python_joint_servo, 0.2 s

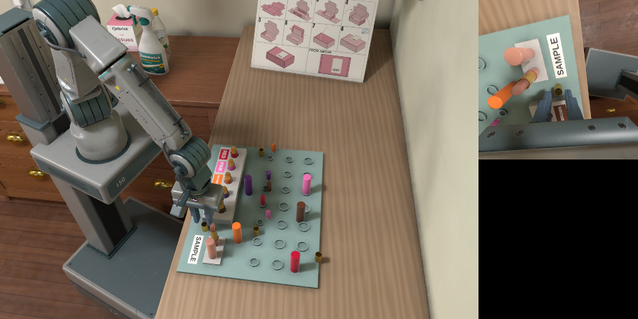R joints 29 26 20 118 -14 38 -105, 484 -89 54, -1 1 -100, -97 -26 0, 22. Torso joints 515. Camera 927 -548 912, -39 57 -72, 86 51 -6
arm.servo_j([0.500, 0.453, 0.349, 2.063, -0.236, 0.669, -1.829])
arm.gripper.move(0.022)
torso.move(0.515)

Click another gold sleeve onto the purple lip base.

arm.servo_j([0.493, 0.469, 0.341, 2.067, -0.245, 0.651, -1.819])
